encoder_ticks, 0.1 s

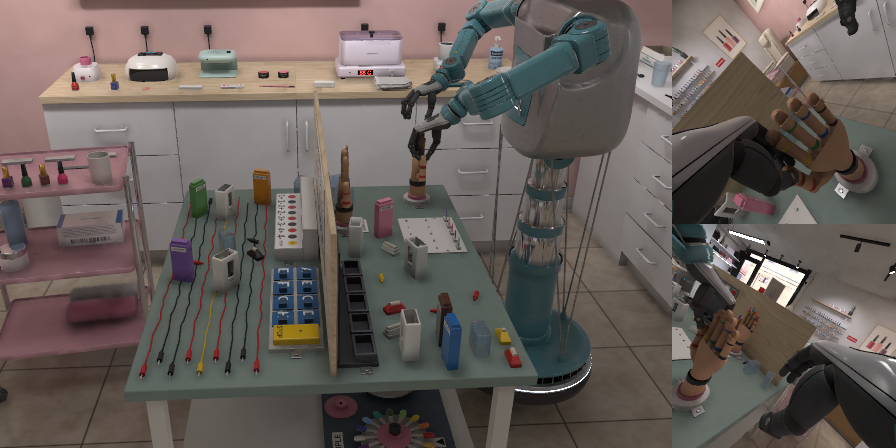R joints 50 75 -90 129 -24 -25 101, 384 -196 207, 28 36 -89, 84 36 41, 58, tips 15 10 124, 21 83 125, 4 83 125. L joints 75 28 -108 120 20 -77 93, 402 50 174, 8 2 -100, -96 26 -7, 7, tips 15 -36 124, 21 -55 124, 4 -59 124. Torso joints 417. Base. Camera 765 1960 921, -5 -89 -45, -100 5 0
2611,2903,1020,3517,1778,1762,3201,58,15,10,124,21,83,125,4,83,125,2900,2361,818,3408,2273,1171,3104,7,15,-36,124,21,-55,124,4,-59,124,417,0,0,2048

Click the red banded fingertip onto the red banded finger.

2615,2901,1019,3515,1784,1762,3197,58,15,10,124,21,83,125,4,83,125,2895,2359,796,3392,2258,1188,3118,0,16,-53,118,20,-46,121,4,-53,122,417,0,0,2048
